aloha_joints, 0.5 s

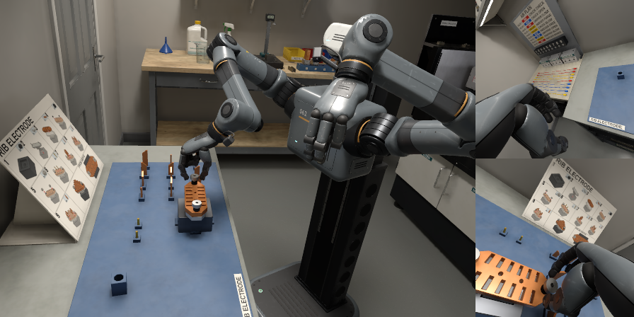R joints 116 48 -102 117 82 -86 127, 545 -35 129, -1 0 -100, 80 -60 -1, 16, tips 16 23 124, 25 68 125, 6 44 66, -13 42 59. L joints 139 106 -100 121 92 -97 64, 473 355 375, -1 0 -100, -88 -47 1, 35, tips 17 -21 124, 26 -72 125, 6 -72 124, -13 -40 67. Torso joints 585. Base. Camera 938 779 650, -49 -74 -45, -85 51 9
[2.425, 1.847, -1.744, 2.107, 1.613, -1.697, 1.120, 0.36, 0.017, -0.021, 0.124, 0.026, -0.072, 0.125, 0.006, -0.072, 0.124, -0.013, -0.040, 0.067, 2.027, 0.835, -1.776, 2.042, 1.429, -1.494, 2.216, 0.17, 0.016, 0.023, 0.124, 0.025, 0.068, 0.125, 0.006, 0.044, 0.066, -0.013, 0.042, 0.059, 0.585, 0.000, 0.000, 0.000]

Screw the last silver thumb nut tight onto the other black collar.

[2.426, 1.845, -1.743, 2.103, 1.613, -1.698, 1.118, 0.36, 0.017, -0.021, 0.123, 0.026, -0.072, 0.125, 0.006, -0.072, 0.124, -0.013, -0.040, 0.067, 1.926, 1.159, -1.791, 2.188, 1.235, -0.850, 1.207, 0.18, 0.017, 0.023, 0.124, 0.025, 0.069, 0.125, 0.006, 0.044, 0.074, -0.013, 0.040, 0.066, 0.583, 0.000, 0.000, 0.000]
